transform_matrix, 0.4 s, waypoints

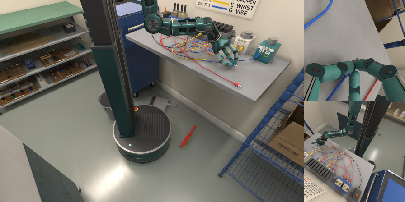R 549 -51 924, 59 -53 -61, -36 -85 39, 5, tips 0 -9 149, 9 5 153, -11 6 150. Base. Camera 162 -794 1391, -5 69 -72, 100 4 -3
matrix: 0.723 -0.356 0.592 0.549 0.017 -0.847 -0.531 -0.051 0.690 0.394 -0.607 0.924; gripper: 0.005; thumb: 0.000 -0.009 0.149; index: 0.009 0.005 0.153; middle: -0.011 0.006 0.150
base: 0.000 0.000 0.000

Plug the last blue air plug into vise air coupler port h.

matrix: 0.646 0.043 0.762 0.580 0.328 -0.917 -0.226 -0.038 0.690 0.395 -0.606 0.962; gripper: 0.013; thumb: 0.000 0.012 0.135; index: 0.008 0.006 0.153; middle: 0.019 -0.011 0.124
